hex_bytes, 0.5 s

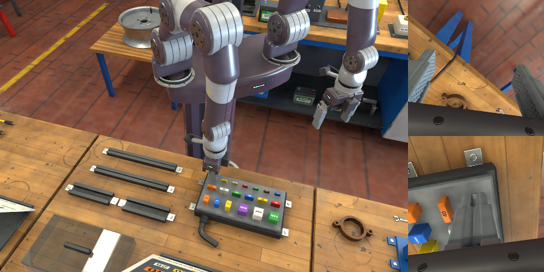R 34 781 533, 0 100 0, 29 0 96, 4. L 403 639 642, 0 100 0, 96 0 29, 94. Base. Camera 855, 0 74 67, 100 0 0

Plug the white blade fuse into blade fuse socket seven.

7E180B88E800800800FF98057FF7FE800800800000800800800
